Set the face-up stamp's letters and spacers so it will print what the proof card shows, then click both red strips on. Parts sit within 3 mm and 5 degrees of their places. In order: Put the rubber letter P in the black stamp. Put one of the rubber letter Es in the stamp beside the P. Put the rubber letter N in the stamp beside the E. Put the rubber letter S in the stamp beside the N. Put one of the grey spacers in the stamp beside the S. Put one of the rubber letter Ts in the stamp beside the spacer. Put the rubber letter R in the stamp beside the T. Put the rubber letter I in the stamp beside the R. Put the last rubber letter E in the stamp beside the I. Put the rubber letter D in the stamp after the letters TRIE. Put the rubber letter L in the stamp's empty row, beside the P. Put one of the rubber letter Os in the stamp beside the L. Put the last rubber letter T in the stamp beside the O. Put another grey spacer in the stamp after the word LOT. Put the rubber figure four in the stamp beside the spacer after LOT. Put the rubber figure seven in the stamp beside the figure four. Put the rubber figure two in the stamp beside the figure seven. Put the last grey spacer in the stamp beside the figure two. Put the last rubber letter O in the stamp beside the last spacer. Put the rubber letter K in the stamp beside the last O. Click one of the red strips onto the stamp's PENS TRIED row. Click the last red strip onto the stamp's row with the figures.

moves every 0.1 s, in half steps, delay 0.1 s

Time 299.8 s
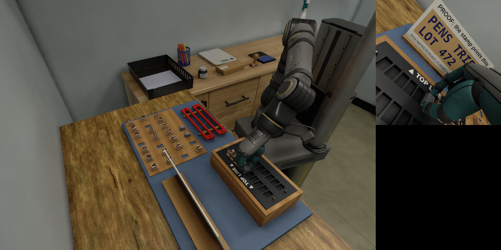C541 R537614340497600500410498456001t517526604i518551605m504528569e587557427

hold
Rt503495500i500507500
R498500502t505490500i500512499
Rt507487499i500512498
Rt503493500i500507500
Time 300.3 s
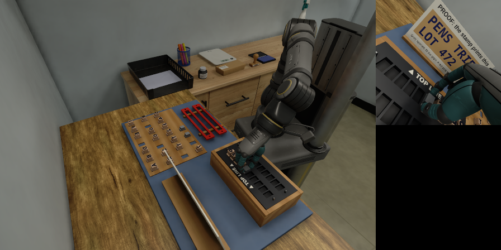C541 R537614339498600500410498456009t520521604i518558605m504528569e587557427

Rt498500500i500499501
Rt496504501i500496501
Rt496504501
hold
hold
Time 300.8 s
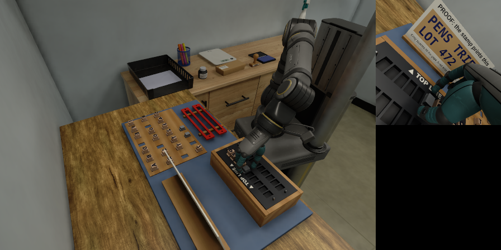C541 R537614340498600500410498456011t519519605i518559605m504528569e587557427

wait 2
R498484502
R491468507
R468462525500498500500
R440468544
R415480564
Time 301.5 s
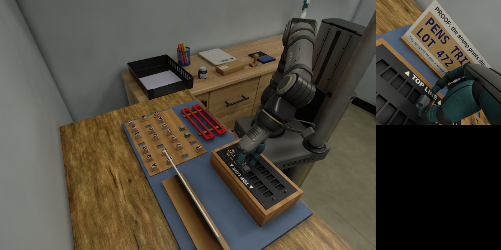C541 R535610341498600500410498456011t518520605i518558605m504528569e588557428

R400490574500498498500
R393500579
R389508580500496498500
R391520580
R393530579
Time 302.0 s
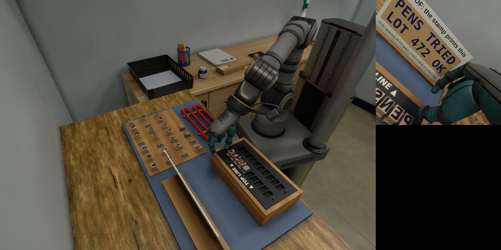C541 R516609355499600500411499454011t518520605i518558605m504528569e587557430

R395540579500498500500
R397544577
R404546572500498500500
R416544562500498500500
R440542546
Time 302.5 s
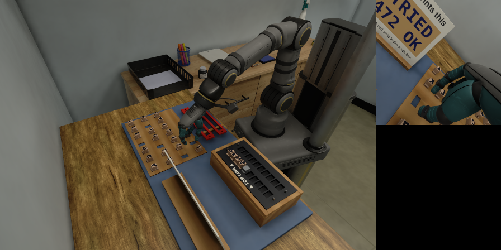C541 R496617369500600501412500453011t518520605i518558605m504528569e580557428

R462538528500498500500
R480530515
R493522505
hold
hold
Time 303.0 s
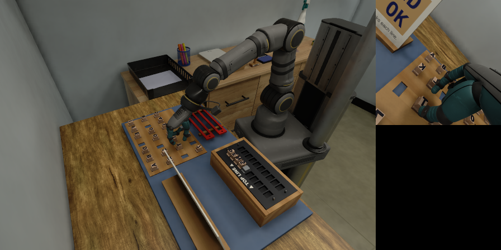C541 R490623374500600501412500452011t518520605i518558605m504528569e577558428

hold
hold
R498514500500498498500
R498528500
R498530502500496498500
R500520502
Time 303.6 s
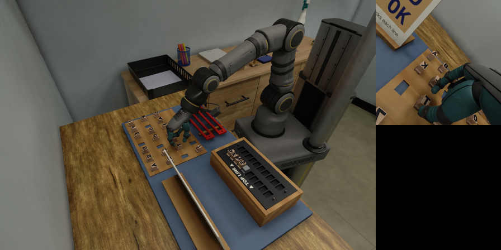C541 R490625374500600500413500452011t518520605i518558605m504528569e577558427

hold
hold
hold
Rt500507500i500494500
Ri500493500
hold
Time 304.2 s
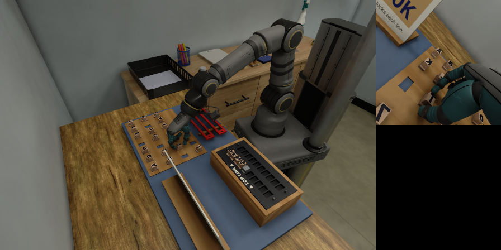C541 R490628374501600500413501450007t518522605i518556605m504528569e576558427

hold
Ri499498500
Rt499503499i499497500
Rt498504498i499496500
Rt498505498i500495500
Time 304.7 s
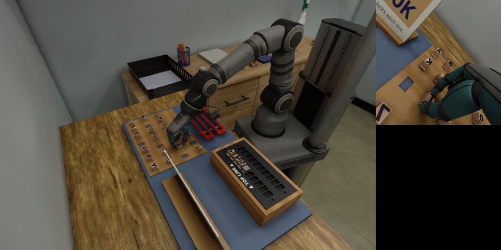C541 R490628374501600500413501450001t518526605i517552606m504528569e576558427

Ri500494499
Ri500493499
Rt500504499i500493497
hold
hold
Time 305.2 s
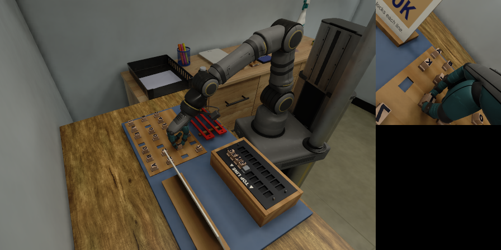C541 R490628374501600500413501450001t517526604i518551606m504528569e576558427

R500482500
R502464500
R513438490500500502500
R531422477501500504500
R556422455503500506500
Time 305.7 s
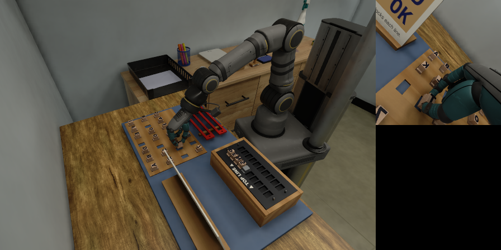C541 R491622373500600501413500450001t517526604i518551605m504528569e578558428

R578428439503500508500
R590438429503502508500
R597444424503502508500
R601450422505502505500
R603456419505500505500
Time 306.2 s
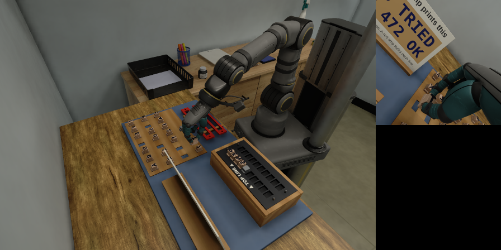C541 R506609361495600503413497451001t517526604i518551605m504528569e586557430

R604468417505500505500
R606482417503500506500
R608494414503500506500
R606500417503500506500
R596506424503500506500
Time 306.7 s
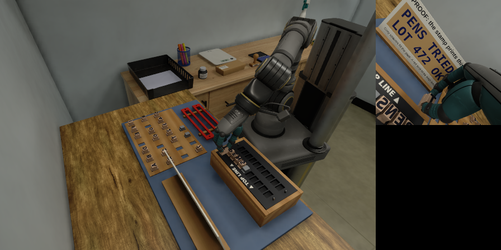C541 R527605345491599506413495451001t517526604i518551605m504528569e587557428

R581514437503500506500
R554524459503500506500
R529530479503500506500
R511526494
R502520500
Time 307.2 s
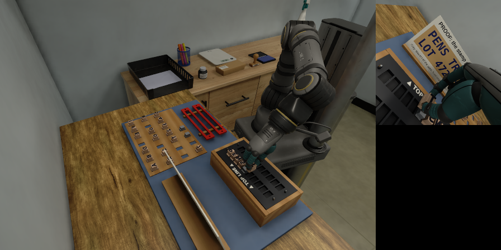C541 R540608335487599508413492451001t517526604i518551605m504528569e585558423

hold
hold
hold
hold
hold
hold
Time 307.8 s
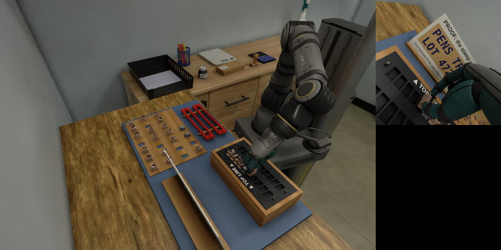C541 R540610335487599508413492451001t517526604i518551605m504528569e584558423

R496498503
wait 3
R496502503502506500500
R496504503504510499500
R496506503504510499500
R496508503
R498508502
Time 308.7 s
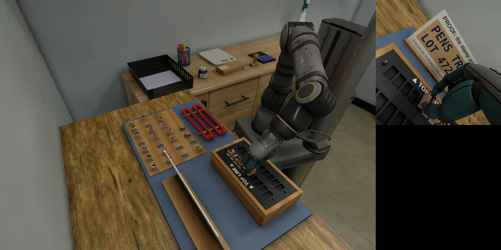C541 R539611335487599510411493455001t517526604i518551605m504528569e583558422

R498508502500502500500
R500504500
R502502500
R500502502495500493500
R496504503492500485500
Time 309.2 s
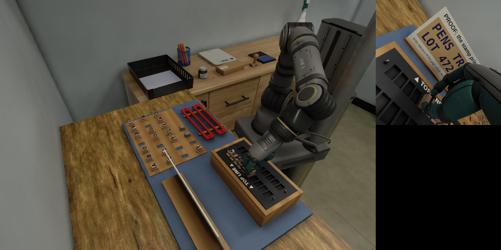C541 R540612335488599510411493455001t517526604i518551605m504528569e583558421

R491508505486500478500
R489510506486500476500
R491508505487500482500
hold
hold
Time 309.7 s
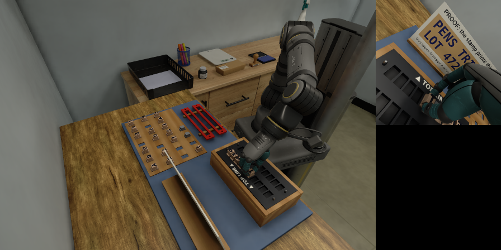C541 R539614336500600502410501456001t517526604i518551605m504528569e584558424

hold
hold
Rt503494500i500507500
Rt506490500i500513500
Rt508487499i500513499
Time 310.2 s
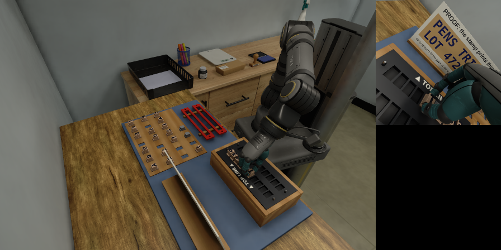C541 R539614336501600502410501456007t519522604i518555605m504528569e584558424

Rt503494500i500508500
Rt498501500i500499500
Rt495505501i500496501
Ri500495500
Ri500497500
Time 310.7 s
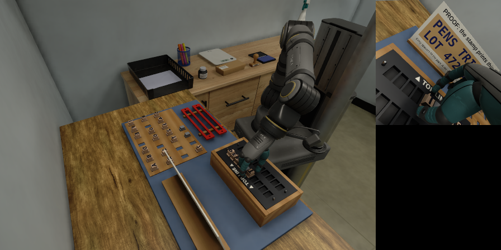C541 R539614336501600502410501456012t519519605i518559605m504528569e584558424

hold
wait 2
R497482505
R490468512
R465464534
R436472558500498500500
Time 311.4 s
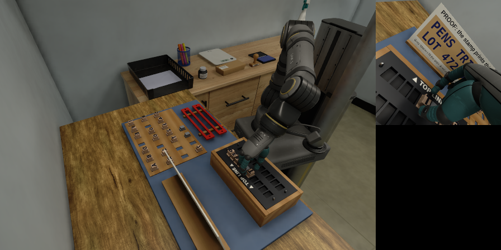C541 R537610337501600502410501456010t518520605i518558605m504528569e585557425

R411484581
R395492593
R390498598
R386502601498498500500
R388508602
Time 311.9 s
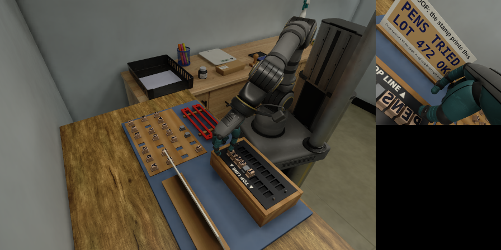C541 R519609354501600502411502455010t518520605i518558605m504528569e588557430

R388512602
R388516602
R388518600
R388520600500498502500
R388520600
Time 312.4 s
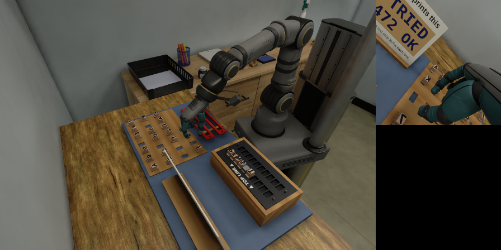C541 R497612373501600501411502454010t518520605i518558605m504528569e584557430

R388520602
R388520602
R388520602
R388520600498498500500
R388522600
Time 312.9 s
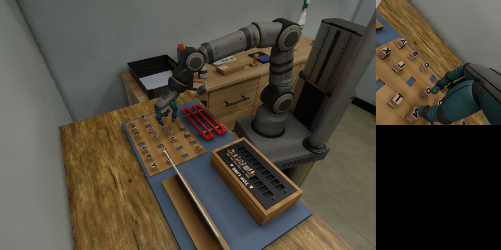C541 R476616392501600501412501453010t518520605i518558605m504528569e572559429

R390522600498498502500
R399522593
R411522581
R434524559500498502500
R457528539
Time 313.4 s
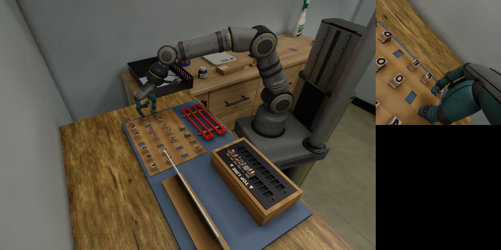C541 R457620409501600500412501452010t518520605i518558605m504528569e556565431

R479526521
R491520509
R496512503498500500500
hold
R500502500
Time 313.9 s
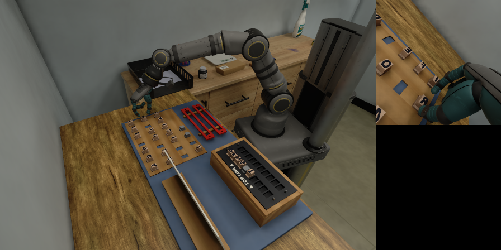C541 R454624411500600500412500452010t518520605i518558605m504528569e553567431

hold
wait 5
R502498500
hold
hold
R500500500
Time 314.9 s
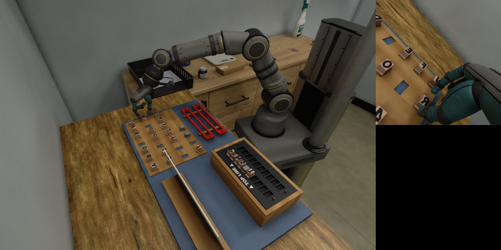C541 R455624411500600500412500452010t518520605i518558605m504528569e553567431

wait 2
R498516500
R498528500500502500500
R498530500
hold
R500508500
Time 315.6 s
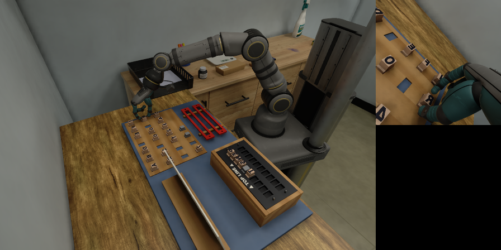C541 R454627411500600500412500452010t518520605i518558605m504528569e553567431

hold
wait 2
Rt500507500i500494500
Ri500493500
hold
hold
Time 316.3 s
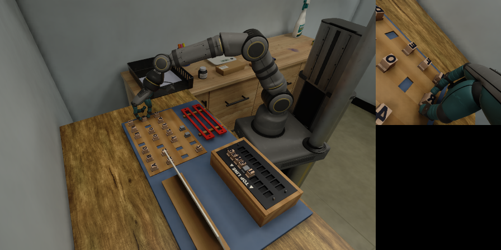C541 R454628411500600500412500452003t519525605i518553605m504528569e553567431

Rt499502499
Rt499503499i499497500
Rt498503498i499496499
Rt499504498i499495499
Ri500494498
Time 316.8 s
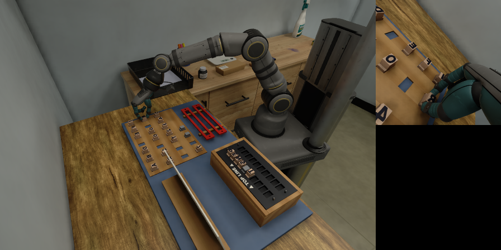C541 R454628411500600500412500452001t517526604i517552606m504528569e553567431

Rt500505499
hold
hold
R500482502
R504462497
